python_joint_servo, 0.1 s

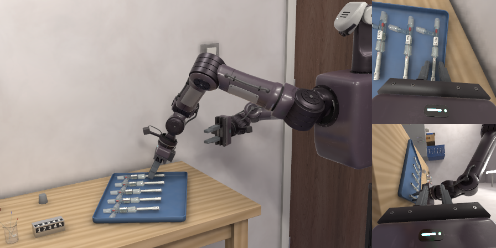R joints 67 -8 -70 44 -44 49 127, 494 294 149, -34 94 0, 0 0 100, 30. L joints -54 135 23 86 -54 -1 5, 562 497 23, 22 40 -89, 87 -50 0, 24. Torso joints 640. Camera -916 1176 633, 84 -47 -25, -50 -87 -3
right.servo_j([1.176, -0.141, -1.222, 0.771, -0.761, 0.851, 2.209])
right.gripper.move(0.030)
left.servo_j([-0.950, 2.351, 0.397, 1.506, -0.937, -0.011, 0.089])
left.gripper.move(0.024)
torso.move(0.640)

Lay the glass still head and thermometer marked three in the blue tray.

right.servo_j([1.168, -0.113, -1.200, 0.820, -0.775, 0.826, 2.215])
left.servo_j([-0.924, 2.348, 0.394, 1.518, -0.953, -0.005, 0.086])
